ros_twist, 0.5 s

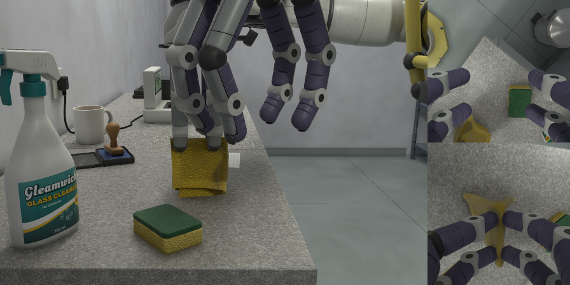R 697 225 108, -2 26 -97, -7 96 26, 3, tips 29 -12 234, 29 17 235, -29 15 235, -29 -14 234. L 619 451 192, 0 0 -100, 80 60 0, 85, tips 29 55 235, 29 -55 235, -29 -55 234, -29 55 234. Camera 677 996 291, -1 -97 -24, -100 1 0

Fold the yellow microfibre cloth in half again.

right_twist: {linear: {x: -0.003, y: 0.011, z: 0.012}, angular: {x: 0.22, y: 0.01, z: 0.00}}
right_gripper: {position: 0.000}
right_thumb: {thumb_x: 0.000, thumb_y: 0.000, thumb_z: 0.000}
right_index: {index_x: 0.000, index_y: 0.000, index_z: 0.000}
right_middle: {middle_x: 0.000, middle_y: 0.000, middle_z: 0.000}
right_ring: {ring_x: 0.000, ring_y: 0.000, ring_z: 0.000}
left_twist: {linear: {x: 0.000, y: 0.000, z: 0.000}, angular: {x: 0.00, y: 0.00, z: 0.00}}
left_gripper: {position: 0.085}
left_thumb: {thumb_x: 0.000, thumb_y: 0.000, thumb_z: 0.000}
left_index: {index_x: 0.000, index_y: 0.000, index_z: 0.000}
left_middle: {middle_x: 0.000, middle_y: 0.000, middle_z: 0.000}
left_ring: {ring_x: 0.000, ring_y: 0.000, ring_z: 0.000}
